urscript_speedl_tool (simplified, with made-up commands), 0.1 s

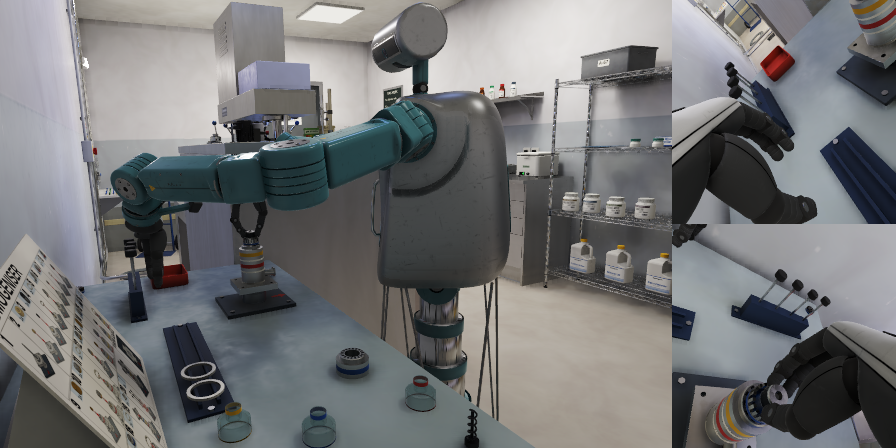R -218 205 1079, 0 100 -1, -99 0 12, 16, tips 14 31 124, 24 62 125, 6 62 125. L -358 240 836, 0 100 0, 45 0 -90, 52, tips 15 -13 125, 24 -80 126, 7 -80 126. Base. Camera 393, -1 18 98, 100 3 0

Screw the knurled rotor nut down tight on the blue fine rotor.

right: speedl(in_tool([0.000, 0.000, 0.000, 0.01, -0.02, -1.55]), a=5)
right: rq_move(211)
right: set_thumb([-0.003, -0.010, 0.002])
right: set_index([0.000, 0.000, 0.000])
right: set_middle([0.000, 0.000, 0.000])
left: speedl(in_tool([0.000, 0.000, 0.000, 0.00, 0.00, 0.00]), a=5)
left: rq_move(116)
left: set_thumb([0.000, 0.000, 0.000])
left: set_index([0.000, 0.000, 0.000])
left: set_middle([0.000, 0.000, 0.000])
set_base([0.000, 0.000, 0.00])
